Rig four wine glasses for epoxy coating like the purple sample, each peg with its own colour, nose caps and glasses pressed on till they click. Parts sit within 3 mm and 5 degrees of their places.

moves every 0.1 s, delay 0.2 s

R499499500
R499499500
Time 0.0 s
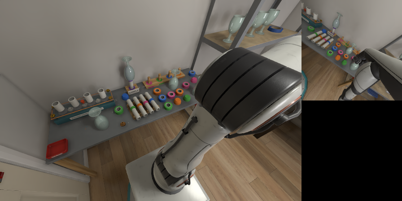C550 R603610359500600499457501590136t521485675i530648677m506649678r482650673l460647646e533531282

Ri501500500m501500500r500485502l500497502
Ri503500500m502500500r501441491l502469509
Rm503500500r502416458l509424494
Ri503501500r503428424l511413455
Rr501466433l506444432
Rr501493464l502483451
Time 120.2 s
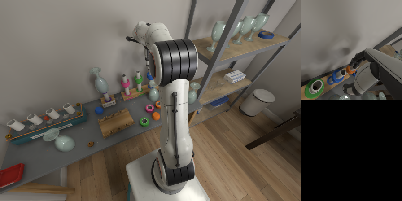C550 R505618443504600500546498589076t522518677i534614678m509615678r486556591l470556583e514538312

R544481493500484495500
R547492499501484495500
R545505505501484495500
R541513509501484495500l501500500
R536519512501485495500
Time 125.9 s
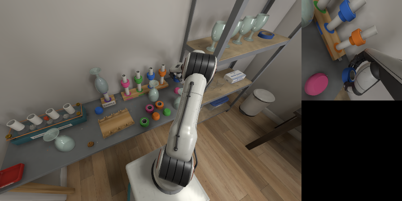C550 R561670463528592529430500571057t522525676i534603678m509605678r486558585l470557576e542560338

R500497498
R501493495500498500500m500489497r499502498l500501498
R502487490500497500500
R503478484500496500500
R501469479500494500500r500502499
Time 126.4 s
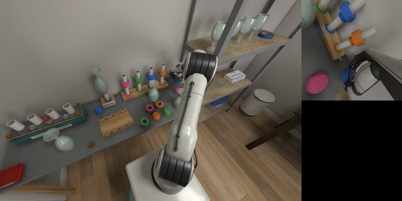C550 R561669461528592529428500570057t522525676i534603678m509605678r486559581l469559573e542559338

R496461476500492500500
R489456475500490500500
R481454476499489500500
R474455478499488500500
R467459483499487500500
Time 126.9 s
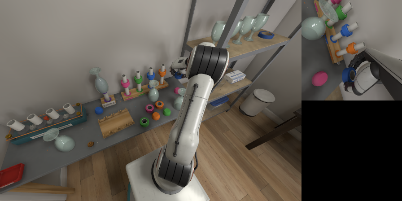C550 R558650450524591534419499558057t522525676i534603678m509605678r486561580l469559572e541548326

R462462487498487500500
R458465491498487501500
R455468494499487501500
R452472497499487501500
R451476501499487501500
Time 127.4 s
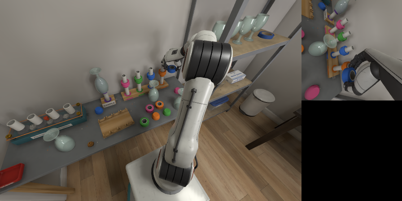C550 R538629443516591539407500537057t522525676i534603678m509605678r486561580l469559572e534541316

R449481505499488501500
R449486507499489501500
R455492509500491501500
R463497510500493501500
R474500508500495501500
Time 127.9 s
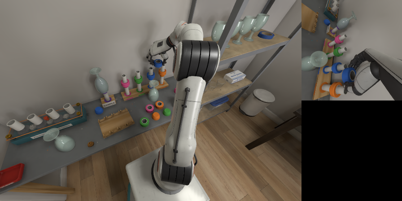C550 R511619446507591540401501516057t522525676i534603678m509605678r486561580l469559572e528541318

R483502506501497501500
R492501503501498501500
hold
hold
hold
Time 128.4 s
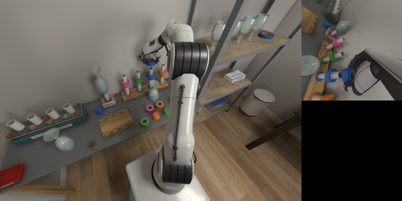C550 R501620450504592540400500509057t522525676i534603678m509605678r486561580l469559572e525544324

R500504494498500499500
R500509491497500498500
R499514493498500498500
R500515497
R500514498
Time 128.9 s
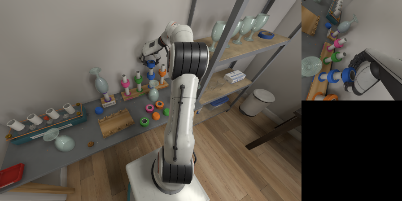C550 R501622448505592538400502509057t522525676i534603678m509605678r486561580l469559572e525544324

R500511499
R500514499
R500519499
R500522499
R500522498
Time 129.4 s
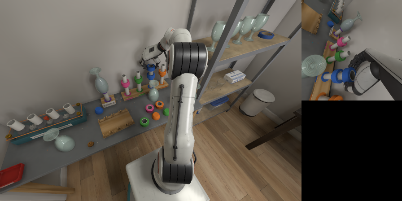C550 R501631447506593537400503509057t522525676i534603678m509605678r486561580l469559572e525545325

R501517498
R500511499
R500505499
hold
hold
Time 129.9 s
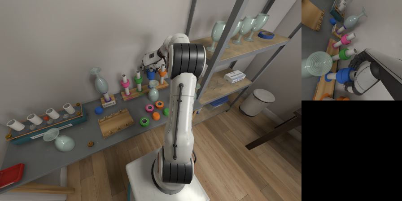C550 R501641447505593537400502509057t522525676i534603678m509605678r486561580l469559572e525547327

hold
Rt500508499i500496499m500494498
Rt501500500i500499500m500499500
Rt500499500i500501500m500501500
R500498499t500499500i500502500m500502500
R501493499t500499500i500503500m500503500
R500486499t500498500i500503500m500503500
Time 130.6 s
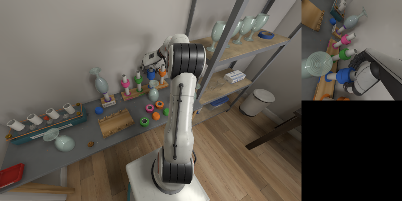C550 R501641447505593537400502509060t522523677i534604678m509606678r486561580l469559572e525547327

R500477499t500493500i500510500m500508500r500497504l500500503
R500473497t500498500i500505500m500502500r500496505l500498504
R500476488499501501500t500495500i500508500m500506500r500497509l501497508
R499482477i500505500m500504500r500500506l501498507
R498489464498502500500r500500504
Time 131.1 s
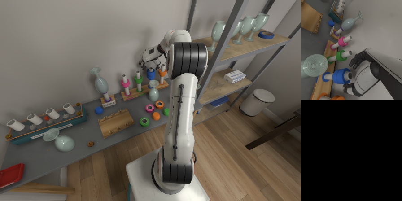C550 R501631446505593538400502509072t522519677i534612678m509612678r486558584l469558576e525545325

R498495454497503500500t500499500r500500503
R498501450497503501500r500500503l500500502
R498506448496503501500r500500503l500500502
R497511448495503501500r500500503
R497516450495503501500l501499501
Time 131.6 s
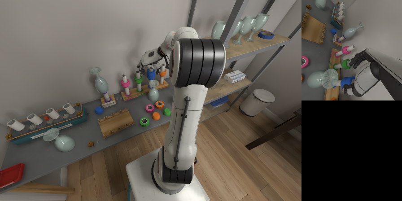C550 R500628424506594534401501514079t522516677i534617678m509617678r486558591l469556583e524536307

R498522452496503501500l501499501
R498527456496503501500
R499534460495504501500
R499539466495504501500
R499544474496503501500
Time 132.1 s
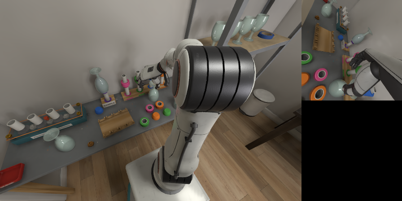C550 R498640398506596528402500520080t522516677i534617678m509617678r486557594l470555584e523531288

R499546480496502501500
R500542487497502500500
R500534493498502500500
R500525497
R501516498
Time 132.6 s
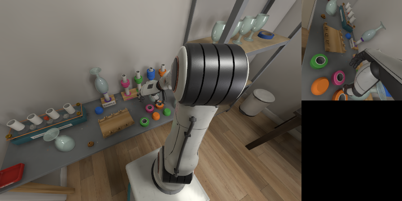C550 R498664387506598521403500525080t522516677i534617678m509617678r486557594l470555584e523531292

R501507499
hold
hold
hold
hold
hold
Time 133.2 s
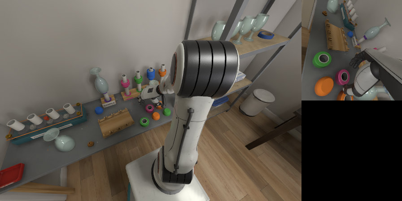C550 R498670386506598520403500526080t522516677i534617678m509617678r486557594l470555584e523533297

R501500500
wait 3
R501504499
R501509499
R502515499499501500500
R502518499
R501518499
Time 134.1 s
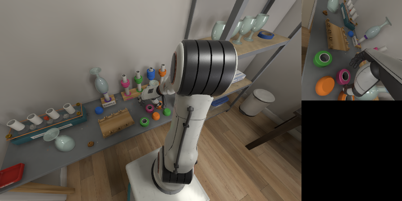C550 R498672386506598520403500526080t522516677i534617678m509617678r486557594l470555584e524533299

R500515499t500503500i500497500m500497500
R501512499t500505500i500495500m500495500
R501509499t500505500i500495500m500495500
R500504499t500505500i500495500m500495500
R500501499t500504500i500495500m500494500
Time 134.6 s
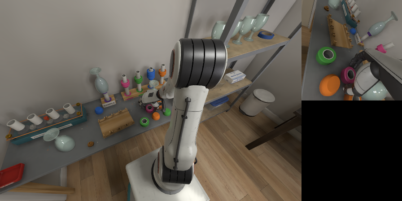C550 R499681386506598519404501527075t522518677i534614678m509614678r486557594l470555584e524536307

Rt500504500i500495500m500494500
Rt500504500i500495500m500494500
Rt500504500i500494500m500499500
R500498500t499499500i500494500
R500494500t500501500i500499500m500498499
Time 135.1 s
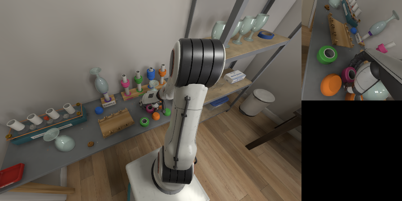C550 R499682386506598519404500527062t522524677i534607678m509606678r486557594l470555584e524536308

R500488499t500507499i499498499m500495498r500500499l500500499
R500480499t501515498i499495499m500492498r500500496l501500496
R500475500t501519497i499493498m500492498
R500478500r500500496l501501496
R500484499i499492498m500491498r500500496l501501496
